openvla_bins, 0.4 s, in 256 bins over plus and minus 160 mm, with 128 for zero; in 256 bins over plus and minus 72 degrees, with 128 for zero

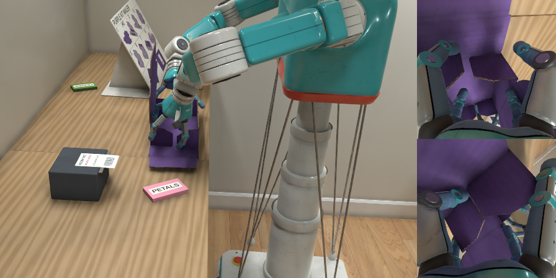R -105 -103 1515, 0 92 -40, 6 -40 -92, 75, tips 0 -41 120, 86 0 117, 0 48 123, -70 0 122. L -115 -20 1324, -36 69 63, -69 27 -68, 95, tips 0 55 123, 54 0 123, 0 -54 123, -54 0 123. Base. Camera 1433, 6 -89 -45

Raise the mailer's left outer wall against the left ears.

128 128 128 128 128 128 186 128 128 128 128 128 128 128 128 128 128 128 128 130 102 115 128 128 128 192 128 128 128 128 128 128 128 128 128 128 128 128 128 128 128
